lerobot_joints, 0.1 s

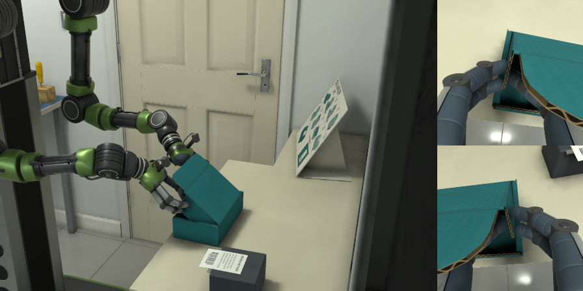R joints -13 -16 114 42 -47 71, 528 -91 889, 79 -1 -62, -4 -100 -4, 4, tips 0 -10 146, 12 9 145, -12 13 144. L joints -10 -15 111 46 -47 65, 537 100 878, 79 0 -61, 3 -100 4, 0, tips 0 3 144, 12 -10 146, -12 -14 143. Torso joints 644. Base. Camera 968 -1191 1563, -27 88 -39, 95 30 1
{"right_j1.pos": -12.7, "right_j2.pos": -16.2, "right_j3.pos": 113.9, "right_j4.pos": 41.7, "right_j5.pos": -46.6, "right_j6.pos": 71.3, "right_grip.pos": 3, "right_thumb_x.pos": 0.0, "right_thumb_y.pos": -9.9, "right_thumb_z.pos": 145.6, "right_index_x.pos": 11.5, "right_index_y.pos": 8.8, "right_index_z.pos": 145.4, "right_middle_x.pos": -11.5, "right_middle_y.pos": 13.1, "right_middle_z.pos": 143.6, "left_j1.pos": -10.1, "left_j2.pos": -15.4, "left_j3.pos": 111.0, "left_j4.pos": 45.9, "left_j5.pos": -46.7, "left_j6.pos": 65.5, "left_grip.pos": 0, "left_thumb_x.pos": 0.0, "left_thumb_y.pos": 2.9, "left_thumb_z.pos": 144.2, "left_index_x.pos": 11.5, "left_index_y.pos": -9.7, "left_index_z.pos": 146.3, "left_middle_x.pos": -11.5, "left_middle_y.pos": -14.2, "left_middle_z.pos": 143.1, "t1.pos": 644.5, "forward.pos": 0.0, "left.pos": 0.0, "turn_left.pos": 0.0}

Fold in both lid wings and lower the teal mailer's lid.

{"right_j1.pos": -11.5, "right_j2.pos": -18.3, "right_j3.pos": 121.0, "right_j4.pos": 36.9, "right_j5.pos": -54.8, "right_j6.pos": 77.6, "right_grip.pos": 13, "right_thumb_x.pos": 0.0, "right_thumb_y.pos": -19.4, "right_thumb_z.pos": 145.1, "right_index_x.pos": 11.5, "right_index_y.pos": 17.2, "right_index_z.pos": 145.3, "right_middle_x.pos": -11.5, "right_middle_y.pos": 23.2, "right_middle_z.pos": 144.6, "left_j1.pos": -10.2, "left_j2.pos": -15.3, "left_j3.pos": 110.5, "left_j4.pos": 45.8, "left_j5.pos": -47.0, "left_j6.pos": 65.5, "left_grip.pos": 0, "left_thumb_x.pos": 0.0, "left_thumb_y.pos": -14.9, "left_thumb_z.pos": 133.7, "left_index_x.pos": 11.5, "left_index_y.pos": 13.3, "left_index_z.pos": 136.4, "left_middle_x.pos": -11.5, "left_middle_y.pos": -10.3, "left_middle_z.pos": 141.7, "t1.pos": 644.4, "forward.pos": -0.1, "left.pos": 0.1, "turn_left.pos": 0.0}
